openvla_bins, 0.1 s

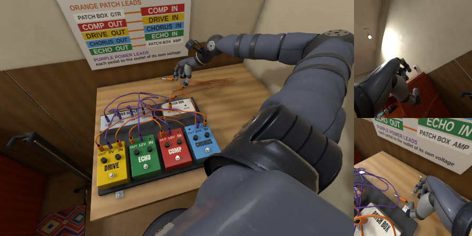R 7 -159 707, -34 82 46, -54 -57 63, 17, tips 17 24 106, 17 68 108, 7 43 74, -10 40 66, -21 39 59. L -537 155 272, -62 -16 77, 36 81 47, 33, tips 15 -13 110, 15 -80 110, 7 -43 74, -10 -40 66, -21 -39 60. Base. Head -46 52. Camera 539, 0 -62 -79

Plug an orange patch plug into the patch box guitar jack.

128 132 134 128 128 128 39 128 131 128 128 128 128 128 128 128 128 128 128 128 128 128 128 128 128 128 128 128 90 128 128 128 128 128 128 128 128 128 128 128 128 128 128 128 128 128 128 128 128
